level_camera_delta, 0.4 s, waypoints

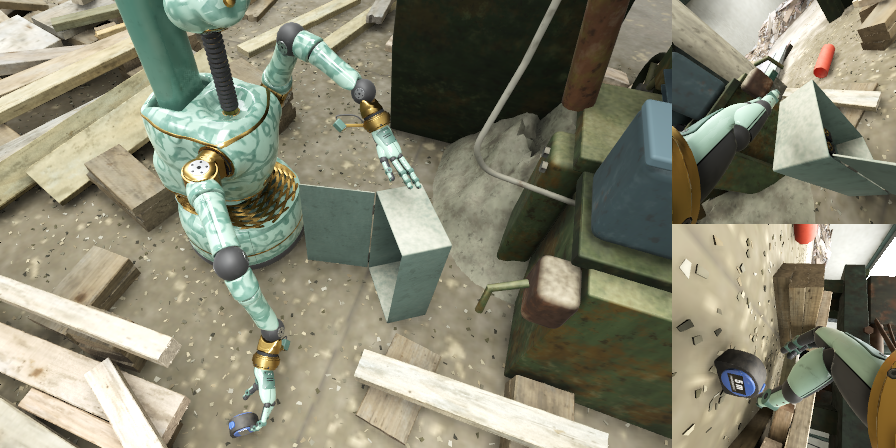R -211 1037 230, -59 70 -40, 45 -13 -88, 64, tips 13 1 105, 17 78 107, 4 78 105. L 121 707 686, 9 99 -11, -61 14 78, 25, tips 46 -87 62, 22 -121 81, 4 -129 86. Camera 1131, -1 80 61, 100 1 0

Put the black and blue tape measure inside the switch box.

R482538488500501500490t500507500i500495499m500495500 L500500500500500500501t501500500i500500500m500500500
